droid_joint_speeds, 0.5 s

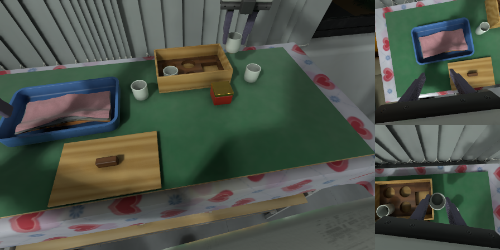R joints 108 25 -118 49 106 -73 35, 684 -292 139, 26 -7 -96, -25 -97 0, 49. L joints 87 64 -61 112 91 -107 44, 443 314 198, 19 -1 -98, -5 -100 0, 80. Torso joints 395. Base. Head -12 53. Camera 142 -16 457, 58 -13 -80, -22 -98 0

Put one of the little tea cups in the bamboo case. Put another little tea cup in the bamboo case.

[0.00, 0.00, 0.00, 0.00, 0.00, 0.00, 0.00, 0.65, 0.00, 0.01, 0.00, 0.00, 0.00, 0.00, -0.01, 0.38, 0.000, 0.000, 0.000, 0.106, 0.00, 0.00]
